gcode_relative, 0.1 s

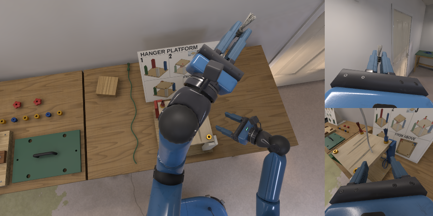R 581 -155 1070, 63 62 -47, 70 -72 0, 64. L 637 -60 1588, 71 -68 17, -63 -73 -26, 14. Base. Camera 378 134 1940, 33 -4 -94, -15 -99 -1

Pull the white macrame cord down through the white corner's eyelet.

T2 G91 G1 X0.0 Y0.0 Z0.0 A0.0 B0.0 C0.0 S10.7
